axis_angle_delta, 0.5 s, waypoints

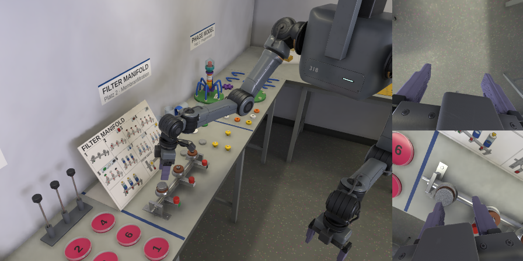R 666 -286 145, 17 -8 -98, -48 -88 -2, 53. L 438 275 61, 0 0 -100, 0 -100 0, 94. Base. Camera 1116 437 904, -54 -63 -56, -76 65 0

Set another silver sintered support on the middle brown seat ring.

right position: -14.9 -11.1 -4.0; rotation: 0.21 0.19 -0.96 26.2
left position: 0.0 0.0 0.0
base: 0.0 0.0 0.0
